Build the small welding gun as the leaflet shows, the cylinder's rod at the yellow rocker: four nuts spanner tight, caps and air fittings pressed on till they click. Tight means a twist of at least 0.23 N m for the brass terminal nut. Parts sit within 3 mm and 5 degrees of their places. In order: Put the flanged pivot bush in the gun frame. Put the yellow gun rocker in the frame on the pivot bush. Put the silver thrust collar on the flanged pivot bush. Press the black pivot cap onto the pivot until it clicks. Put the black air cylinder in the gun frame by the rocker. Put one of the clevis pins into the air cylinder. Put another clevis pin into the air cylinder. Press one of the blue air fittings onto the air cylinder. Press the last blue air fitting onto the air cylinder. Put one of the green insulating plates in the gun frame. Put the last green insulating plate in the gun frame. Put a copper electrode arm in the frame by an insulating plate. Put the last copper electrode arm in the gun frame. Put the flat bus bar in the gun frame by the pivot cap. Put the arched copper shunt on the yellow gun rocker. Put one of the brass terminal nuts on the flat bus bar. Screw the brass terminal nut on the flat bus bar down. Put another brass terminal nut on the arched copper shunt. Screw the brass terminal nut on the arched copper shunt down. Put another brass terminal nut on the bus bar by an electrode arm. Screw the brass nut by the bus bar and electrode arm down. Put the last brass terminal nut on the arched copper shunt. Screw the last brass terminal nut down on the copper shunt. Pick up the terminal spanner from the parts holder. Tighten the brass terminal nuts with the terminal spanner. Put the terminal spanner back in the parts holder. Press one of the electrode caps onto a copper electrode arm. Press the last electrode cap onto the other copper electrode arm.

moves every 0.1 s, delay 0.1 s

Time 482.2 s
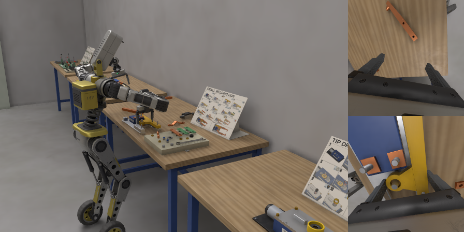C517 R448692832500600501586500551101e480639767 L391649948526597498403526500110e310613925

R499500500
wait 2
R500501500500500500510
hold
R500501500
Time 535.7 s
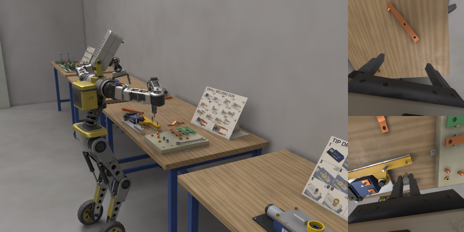C517 R463665813500600500549500413016e480622747 L393649948526597498403526501110e312613926

R477498547
R477499547
R477501547500499500500
R477503547
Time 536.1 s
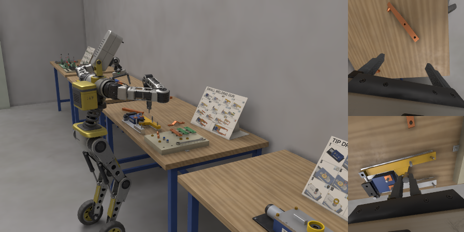C517 R453664834500600500550500413016e483623774 L393648948526597498403526501110e312613926

R477506547
R477509547
R477512546501499500500
R478513544
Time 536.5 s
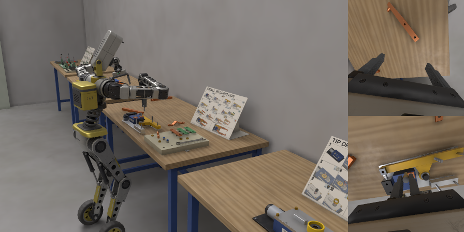C517 R443667855500600499550499414016e477625797 L393648948526597498403526501110e312613926

R483514536
R488514526
R494509514
R498504505
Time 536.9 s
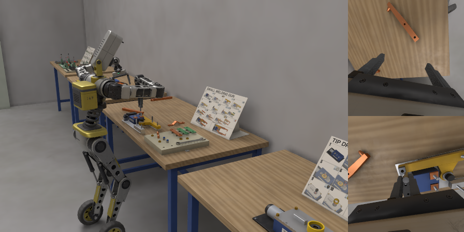C517 R435673869500600500551500414016e472627808 L393649948526597498403526501110e312613926

R500501501
hold
R500500500
hold
R500500500
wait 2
R499505500
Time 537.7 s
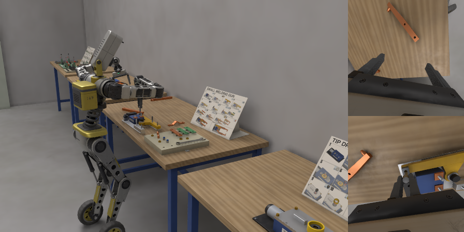C517 R435674870500600500551500414016e471627808 L393649948526597498403526501110e312613926

R499510501
R500511501
R500510500
R500510500
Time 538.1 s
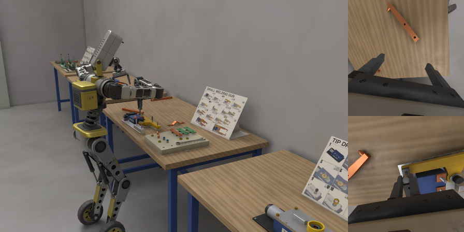C517 R435678870500600500551500414016e471629808 L393649948526597498403526501110e312613926

R500510500
R500506500
hold
hold
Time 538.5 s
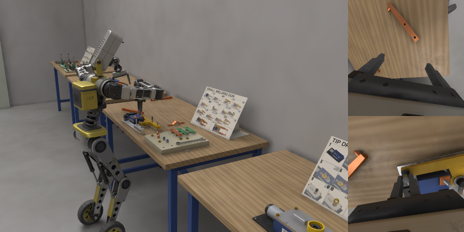C517 R435681870500600500551500414016e471630808 L393649948526597498403526501110e312613926

R500507500
R500512500
R500509500
hold
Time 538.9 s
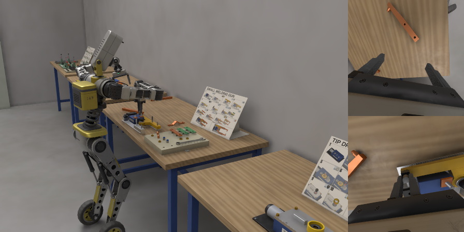C517 R435684870500600500551500414016e471632808 L393649948526597498403526501110e312613926

hold
R500501500500500500511
hold
hold
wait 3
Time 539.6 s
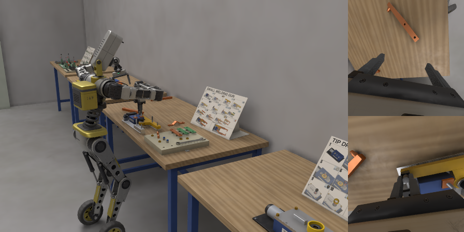C517 R435685870500600500551500414027e471632808 L393649948526597498403526501110e312613926

R501492499
R502477497
R507471486
R514476470
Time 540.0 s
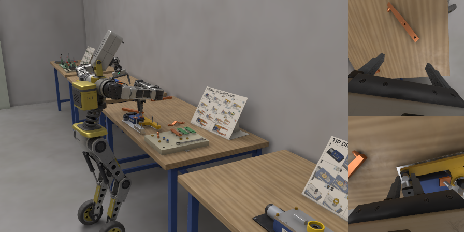C517 R436678869500600500551500414027e473628806 L393649948526597498403526501110e312613926

R520483459
R523489454500501500500e518492454
R524494453500501500503
R523498452
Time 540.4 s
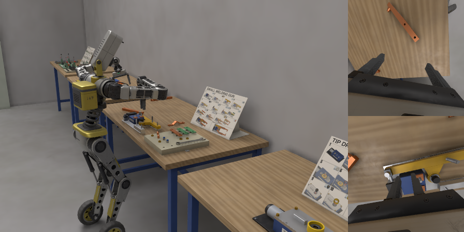C517 R445671851500600501550501413028e481625785 L393648948526597498403526501110e312613926

R523500452499500500500
R523500453
R523501453
R523501452499501500500
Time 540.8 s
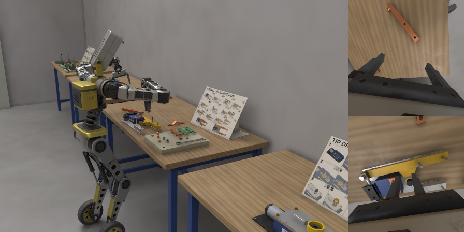C517 R455671830500600501550501413030e482625760 L393649948526597498403526501110e312613926

R523502452
R523503453
R522504453
R521504452
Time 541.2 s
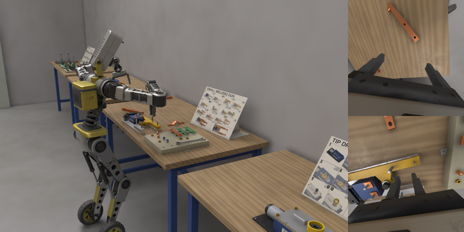C517 R466672809500600501549500413030e474623734 L393649948526597498403526501110e312613926

R521504452500501500500
R520505452
R518505451
R516505450
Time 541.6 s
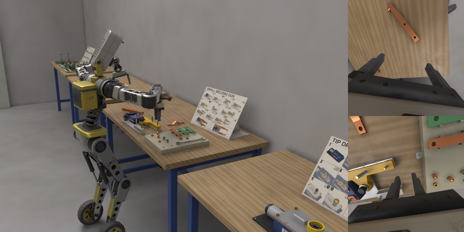C517 R475674787500600501548501413030e458618714 L393648948526597498403526501110e312613926

R515505450499501500500
R515505450e464490477
R515505450e465494480
R514505450e468493485
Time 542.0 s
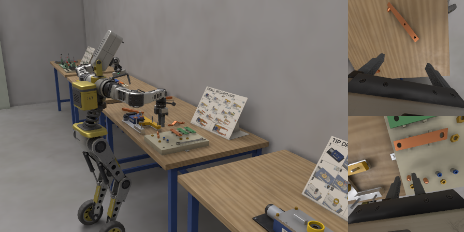C517 R482676765500600500548500412030e442613703 L393649948526597498403526501110e312613926

R514506450e471492488
R515505450
R514504453500501500500
R512504458
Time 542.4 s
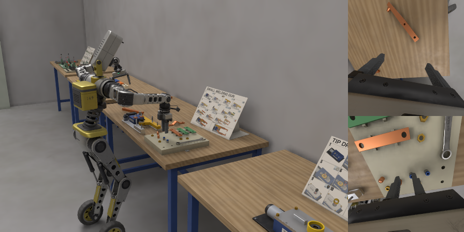C517 R488679742500600501547500412030e431610699 L392649948526597498403526501110e312614926

R508503470
R504501487
R501500497
hold
